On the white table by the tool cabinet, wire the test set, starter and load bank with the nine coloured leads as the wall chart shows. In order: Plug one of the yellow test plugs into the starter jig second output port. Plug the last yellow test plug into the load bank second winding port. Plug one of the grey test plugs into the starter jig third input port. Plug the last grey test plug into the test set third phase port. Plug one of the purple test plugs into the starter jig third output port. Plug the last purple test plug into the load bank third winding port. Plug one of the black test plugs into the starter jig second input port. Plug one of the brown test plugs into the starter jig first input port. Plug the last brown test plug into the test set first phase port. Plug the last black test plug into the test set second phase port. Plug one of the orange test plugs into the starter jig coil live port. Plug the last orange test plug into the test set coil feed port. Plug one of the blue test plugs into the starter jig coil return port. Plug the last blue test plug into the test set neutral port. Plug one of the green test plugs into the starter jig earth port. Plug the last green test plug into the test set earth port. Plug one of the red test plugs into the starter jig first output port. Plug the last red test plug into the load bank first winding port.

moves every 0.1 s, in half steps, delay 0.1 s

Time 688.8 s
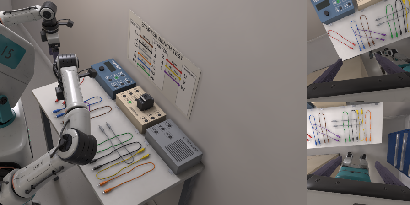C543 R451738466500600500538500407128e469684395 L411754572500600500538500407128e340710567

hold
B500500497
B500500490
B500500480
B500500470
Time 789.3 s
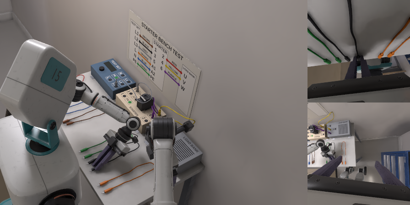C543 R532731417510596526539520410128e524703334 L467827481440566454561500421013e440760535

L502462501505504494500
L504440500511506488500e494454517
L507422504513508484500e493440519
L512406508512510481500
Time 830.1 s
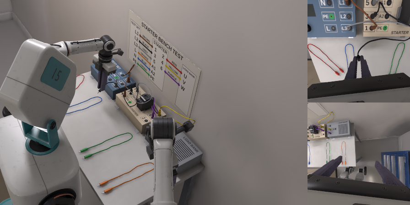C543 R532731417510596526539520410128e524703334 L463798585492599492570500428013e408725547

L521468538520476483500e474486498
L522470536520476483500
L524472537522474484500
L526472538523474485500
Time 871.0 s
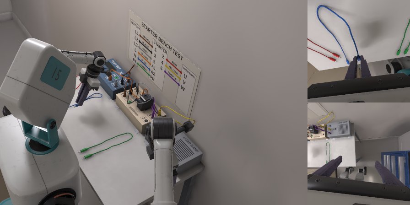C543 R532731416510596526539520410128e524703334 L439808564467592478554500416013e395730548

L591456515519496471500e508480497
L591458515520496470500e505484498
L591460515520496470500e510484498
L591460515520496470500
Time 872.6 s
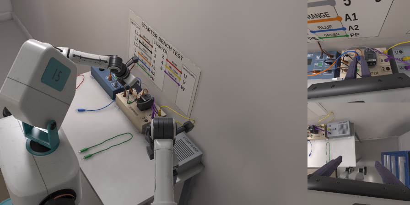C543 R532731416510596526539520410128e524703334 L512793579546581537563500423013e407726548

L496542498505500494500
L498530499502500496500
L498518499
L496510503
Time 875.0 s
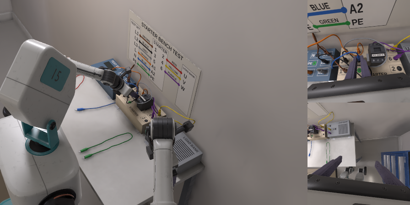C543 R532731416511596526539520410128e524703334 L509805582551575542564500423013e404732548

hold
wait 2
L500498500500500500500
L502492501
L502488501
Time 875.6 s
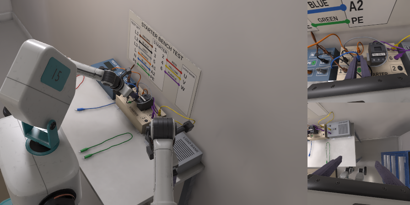C543 R532731417510596526539520410128e524703334 L509806582551576541563500423013e404732548

L500484500
L497488501
L492502503
L485504504
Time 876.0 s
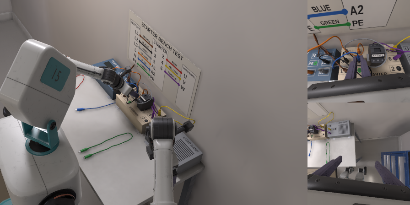C543 R532731416511596526539520410128e524703334 L509804582551576541563500423013e403731548

L479502503
L474500503
L475500505
L485500504
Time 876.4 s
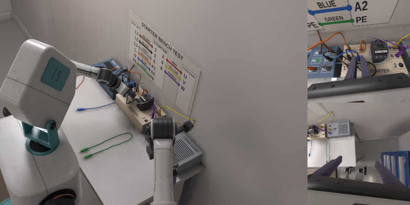C543 R532731416510596526539520410128e524703334 L504804583551576541563500423013e399732548

L497500501
L510498498
L520498496
L525498495
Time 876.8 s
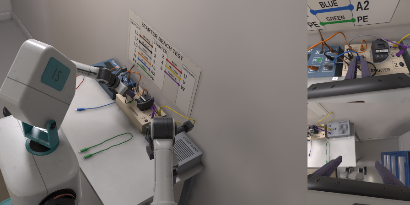C543 R532731417511596526539520410128e524703334 L504804583551576541563500423013e398732548

L527498496
L520500496
L510502498
L504504500
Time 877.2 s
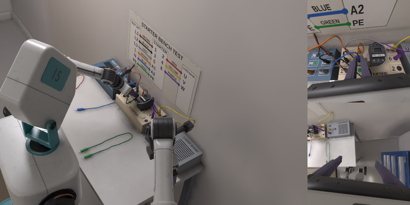C543 R532731416511596526539520410128e524703334 L509804582550576541564500423013e403732548

L503506499
L498512499e504498500
L498516499
L498516499
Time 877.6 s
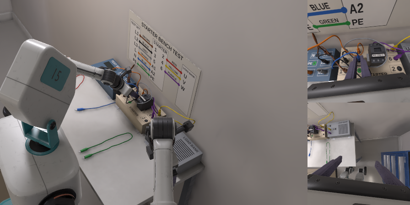C543 R532731416511596526539520410128e524703334 L509805582551575542564500423013e404732548

L500510500499500502500
hold
hold
L500496500500500500500
L502484501
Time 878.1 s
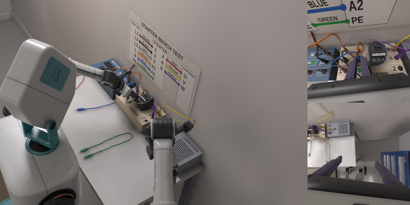C543 R532731416511596526539520410128e524703334 L509806582550576542564500423013e404732548

L504470500
L505460498
L496470498
L489478504
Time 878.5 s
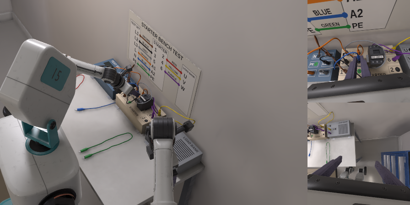C543 R532731416510596526539520410128e524703334 L510801582551576542564500423013e404730548

L482486504
L481494502
L488498501
hold
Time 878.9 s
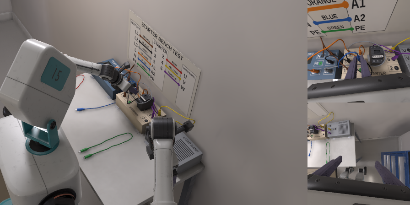C543 R532731417511596526539520410128e524703334 L507798582551576542564500423013e400730548

hold
L505514498
L511528496
L511532496
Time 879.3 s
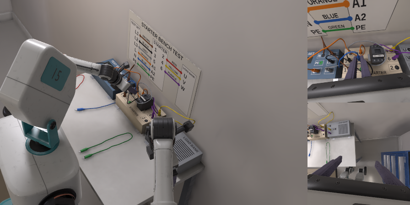C543 R532731416511596526539520410128e524703334 L507799582550576542564500423013e400730548

L509526500
L513514500e516498499
L520504501e523494498
L522498500
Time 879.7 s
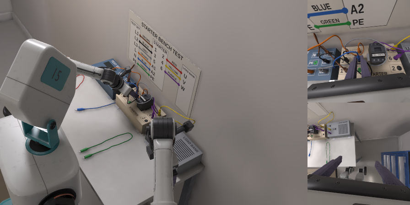C543 R532731417511596526539520410128e524703334 L509804582551576542564500423013e404731548

L521500499
L513500500
L504500500
L493498501
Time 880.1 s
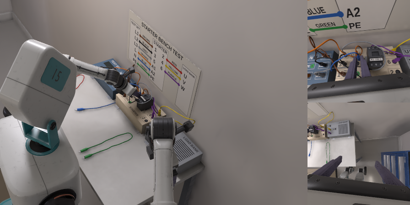C543 R532731417510596526539520410128e524704334 L513804582550576542564500423013e408731548

L482498500
L480498499
L484500501
L491502500
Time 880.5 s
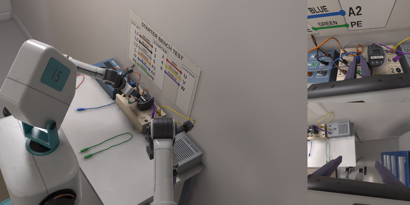C543 R532731417511596526539520410128e524704334 L510804582551576542564500423013e405731548

L498506499
L498514499
L497518501
L497516501
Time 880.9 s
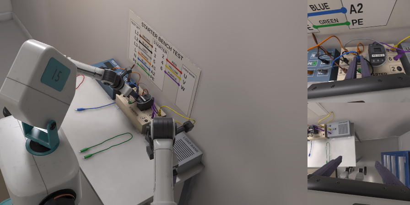C543 R532731416510596526539520410128e524704334 L509805582551575542564500423013e404732548

hold
hold
hold
L497516501498500504500
L496528500
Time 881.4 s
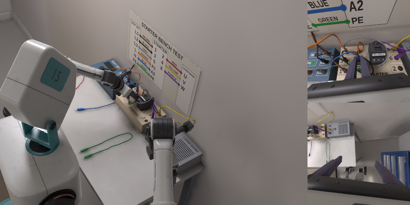C543 R532731416511596526539520410128e524704334 L509806582551575542564500423013e404732548

L493536501496498504500
L490546502494498508500
L490546502
L491536500
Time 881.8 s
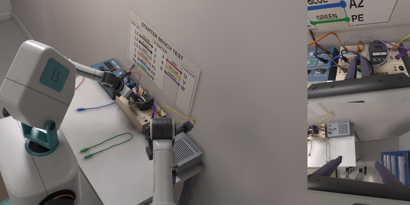C543 R531731416511596526539520410128e524704334 L509808582551576542564499423013e405733548

L494524499497500505500
L497512501498500504500e503492499
L500504500499500502500
L503498499500500500500
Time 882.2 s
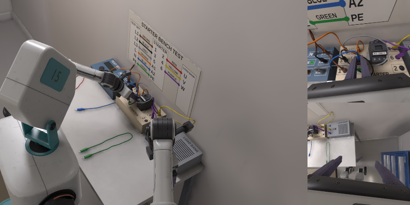C543 R532731416511596526539520410128e524704334 L509808582551575542564500423013e404732548

L503496499
hold
hold
L503496499500500500510
L503496499500500500506
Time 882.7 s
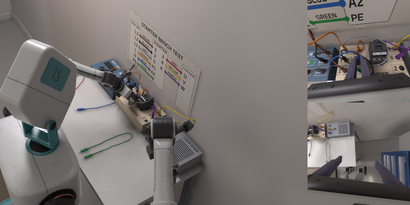C543 R532731417510596525539520410128e524704334 L509808582551575542564500423013e404732548

hold
hold
hold
L497502501500500500500
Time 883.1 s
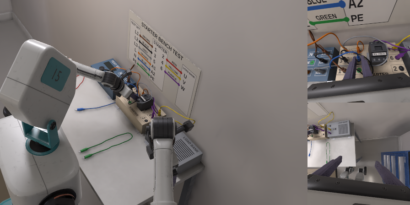C543 R532731417511596526539520410128e524703334 L510807582551575542564500423022e405732548

L496500500
L491484495496502504500
L488462492493504510500
L481444488489508517500
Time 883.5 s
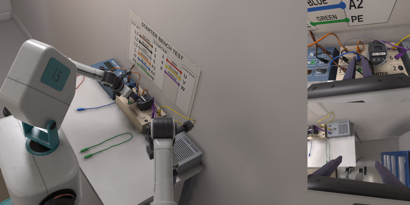C543 R532731417510596526539520410128e524704334 L509806582550576541563500423019e404731548

L471438486485510521500
L461440485480510526500
L452450485479512528500
L442470491481512529500
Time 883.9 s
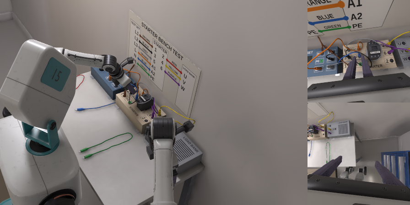C543 R532731417510596526539520410128e524704334 L502792579538588527557500418019e402724548

L432490497482512527503
L427510499483512529500e496492498
L428522502483512529500e507494499
L432530502485512530500
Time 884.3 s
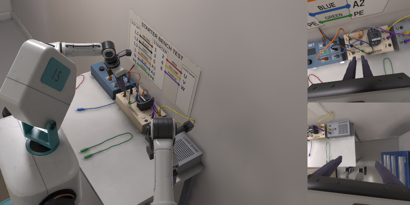C543 R532731417511596526539520410128e524703334 L489790578523596513550500413019e401723547

L435538501485512530500
L438544498486510531500
L441548497487510529500
L441548497487512529500
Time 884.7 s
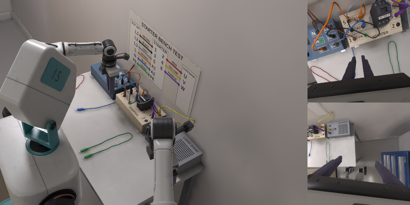C543 R532731417511596526539520410128e524704334 L474798578502600500542500409022e405725547

L443548498489512530500
L443548498488512532500
L444548496488512532500e540516496
L444548496491512531500
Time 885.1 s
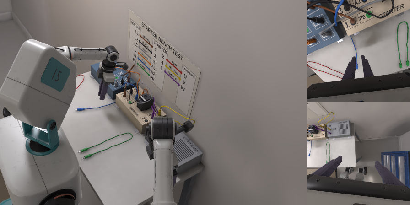C543 R532731416511596526539520410128e524704334 L462808577479597492534499406022e411729547

L445546497492512529500
L456536498495508524500
L471524499495506518500
L487512500497504510500
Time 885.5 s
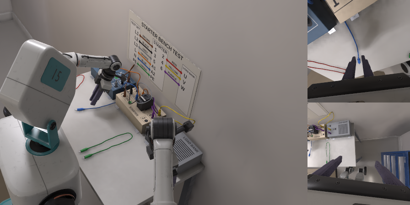C543 R532731417511596526539520410128e524704334 L451818576458590488527500404022e418733547

hold
hold
L475502492500500509500
L453504487497500519500
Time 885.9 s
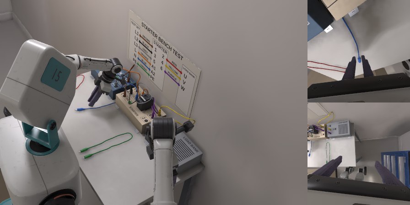C543 R532731417511596526539520410128e524704334 L449819576454588488525499403022e421735546

L444512487494500521500
L450522488494500521500
L468528493495500522500
L487530495495500520500
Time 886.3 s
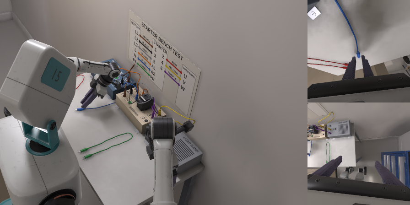C543 R532731417511596526539520410128e524704334 L438822573441580485525500403022e420738546

L496524498495502513500
L500518500498502508500
L500508500
hold
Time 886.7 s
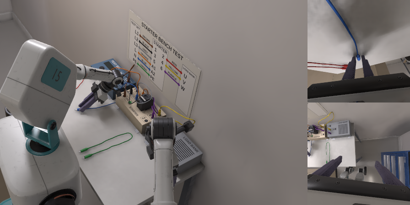C543 R532731417511596526539520410128e524704334 L436827573433572483524500403022e428745543

hold
L500500500500500500478
hold
hold
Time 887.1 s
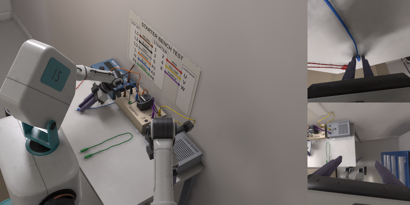C543 R532731417511596526539520410128e524704334 L436827573432572483524500403021e429745543

hold
hold
hold
L503482504502496492500e482476509
L506462510505492485500e465454516
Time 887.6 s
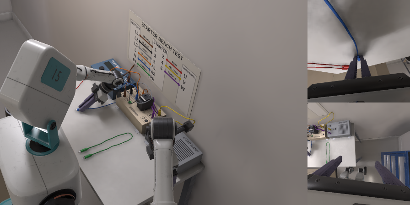C543 R532731417510596526539520410128e524704334 L436827573433572483524500403013e429745543

L515448523507488477500
L524444537507484472500
L532444548510482471500
L537450552513484471500
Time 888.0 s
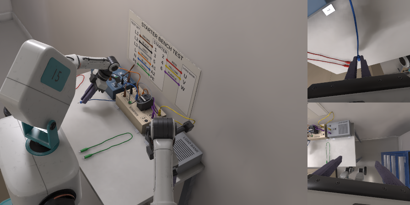C543 R532731416510596526539520410128e524704334 L440816579449584481534500406013e420736546

L539452551513484471500
L537452550513484471500
L535454551514484471500
L535454551517484471500
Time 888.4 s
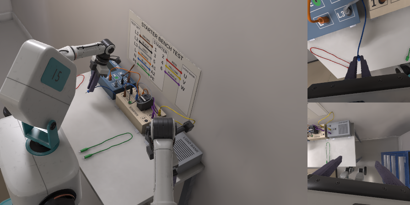C543 R532731417510596526539520410128e524704334 L448805590471595485545500411013e417731547

L537454550517482471500
L536456549518482473500e480476499
L536458549518484473500
L538458548521484472500
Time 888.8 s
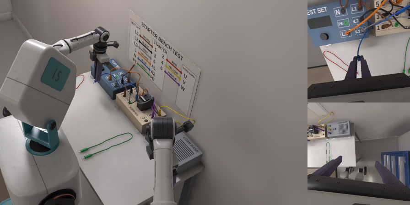C543 R532731417511596526539520410128e524703334 L456795601493600495557500418013e413727547

L540462549521482472500
L543466548522484475500
L544472547522484475500
L546476546523484476500
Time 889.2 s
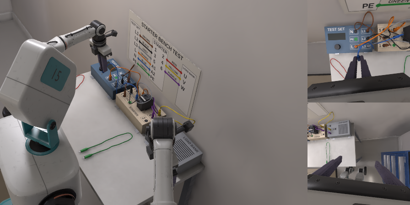C543 R532731417510596526539520410128e524703334 L466787613514598513568500426013e407724547

L548482547523482476500
L550488543523482476500e487498500
L553496542525484477500e488500501
L553502542526484480500e496506500
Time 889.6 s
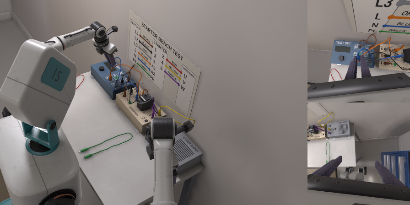C543 R532731416510596526539520410128e524703334 L477784622528590533577500436013e405724547

L549514540528484480500e499510502
L545526536528482480500
L529544522525484481500
L513562506523486485500
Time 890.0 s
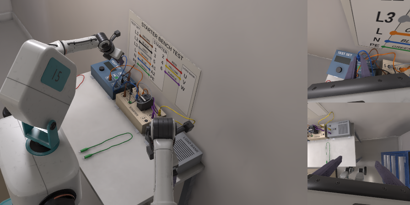C543 R532731416510596526539520410128e524704334 L486788629533579552584501445013e405726548

L501566498518490487500e479530505
L500556496512494490500e487532504
L498540499507496495500e496522503
L498528499e504512502
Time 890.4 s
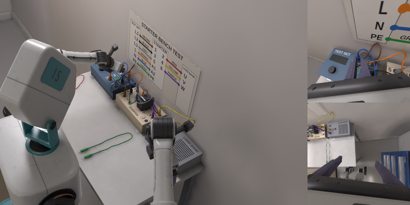C543 R532731417511596526539520410128e524703334 L487801629536569563587500451013e402732548

L500516500e506506501
L501508503e506504501
L502504505e507498499
L503502508e507500499
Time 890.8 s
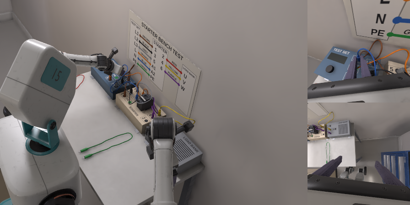C543 R532731417511596526539520410128e524703334 L487804629536569563587500451013e403733549

L505500507
L502502505
L501502503
L502504501
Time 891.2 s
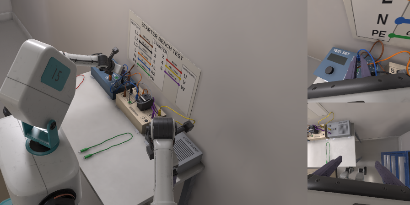C543 R532731417511596526539520410128e524703334 L487805631536569563587500451013e404734549

L500510500
L500516500499500502500
L498516499
hold
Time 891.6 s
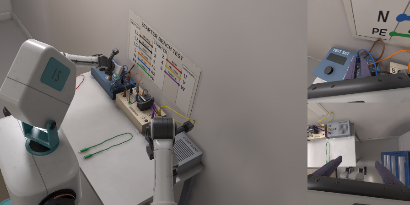C543 R532731416511596526539520410128e524703334 L487806631535569564587500451013e405734548

hold
L496520498
L496532500496500503500
L494540499494498504500
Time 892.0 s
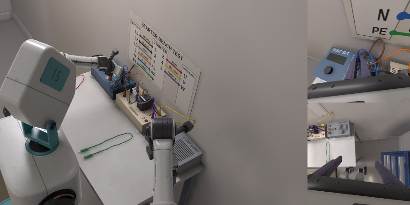C543 R532731416511596526539520410128e524703334 L487807631536568564587500451013e405735549

L491548500492498507500
L491548500
hold
L494526499494500504500
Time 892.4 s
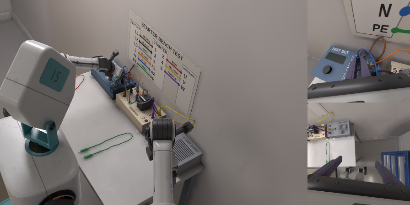C543 R532731416511596526539520410128e524703334 L487808631535568564587500451013e406736548

L496514498496500503500
L499504497499500502500
L501498498500500500500
L501496498
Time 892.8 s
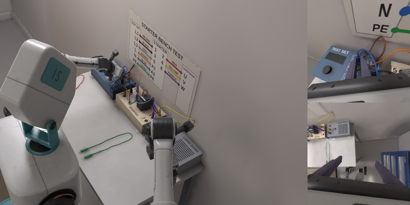C543 R532731417510596525539520410128e524704334 L487808631535568564587500451013e405736549

hold
hold
L501496498500500500510
L501496498500500500506
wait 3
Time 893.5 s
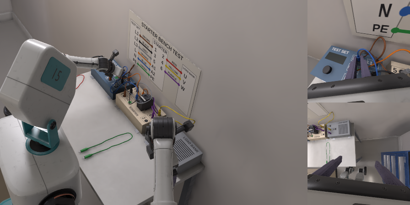C543 R532731417511596525539520410128e524703334 L488808631535569564587500451016e405736549

hold
L495492497497502501500
L494474490494502504500
L488452478487504507500e485468499
